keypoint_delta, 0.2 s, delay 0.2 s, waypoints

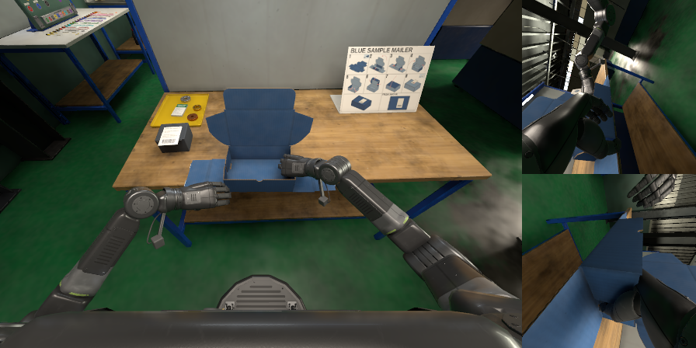R 108 556 463, -1 69 72, -100 0 -1, 0, tips 17 35 125, 25 47 124, 5 49 122, -12 48 121, -27 50 109. L -140 533 300, 24 84 49, -96 28 0, 43, tips 15 -17 125, 21 -76 126, 4 -75 125, -12 -77 122, -27 -78 109. Base. Head 0 52. Camera 1428, 0 79 61, 100 0 0

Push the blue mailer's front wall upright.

R501518496503503496503504496t501534485i494489495m500499499r500497499l500500501 L436501495525491511514487501t500500500i500501500m500500500r500501500l500500500 B500500500
